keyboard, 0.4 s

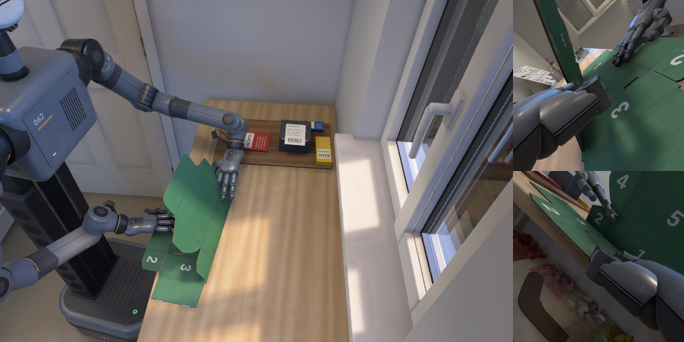R -330 1123 727, 35 94 4, 92 -35 14, 43, tips 61 91 68, 34 145 93, 6 155 99, -22 145 96. L -104 1071 900, 0 96 -28, 18 28 94, 43, tips 59 -90 68, 34 -145 94, 6 -155 99, -22 -144 97. Base. Camera 1896, 0 74 67, 100 0 0

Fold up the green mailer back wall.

R> x16 thumb -2 0 0 index 0 -4 6 middle 0 -1 1 ring 0 -1 0 L> a5 f5 x2 thumb 3 0 0 index 0 2 2 middle 0 5 5
